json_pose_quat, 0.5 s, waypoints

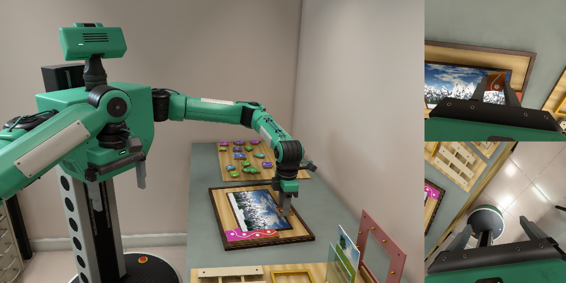R 448 -225 293, 0 -1 -100, 0 -100 1, 110. L 640 265 69, -1 0 -100, 66 -75 -1, 38. Base. Camera 981 -581 638, -57 75 -35, 80 60 -1
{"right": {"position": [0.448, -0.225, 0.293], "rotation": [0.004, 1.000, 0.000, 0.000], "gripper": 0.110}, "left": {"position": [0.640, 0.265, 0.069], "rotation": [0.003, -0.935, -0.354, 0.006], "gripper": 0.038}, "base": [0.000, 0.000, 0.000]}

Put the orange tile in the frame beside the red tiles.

{"right": {"position": [0.448, -0.226, 0.292], "rotation": [0.000, 1.000, 0.000, -0.001]}, "left": {"position": [0.672, 0.201, 0.053], "rotation": [0.000, -0.922, -0.387, 0.000], "gripper": 0.028}}
